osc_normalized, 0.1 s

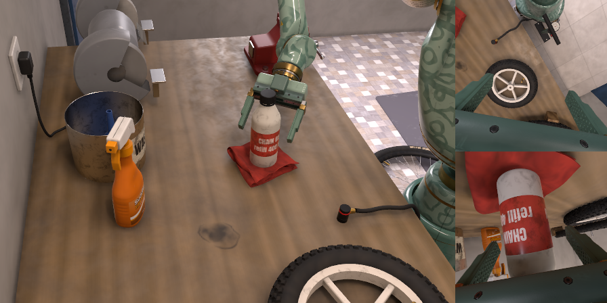R 360 -410 95, 85 15 -50, -17 98 0, 100. L 412 -4 431, 0 0 -100, 0 100 0, 110. Camera 1119 -65 723, -66 -38 -64, -54 84 5

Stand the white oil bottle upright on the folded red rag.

[-0.084, -0.013, 0.021, 0.000, 0.000, 0.000, -0.82, 0.000, 0.000, 0.000, 0.000, 0.000, 0.000, -1.00]
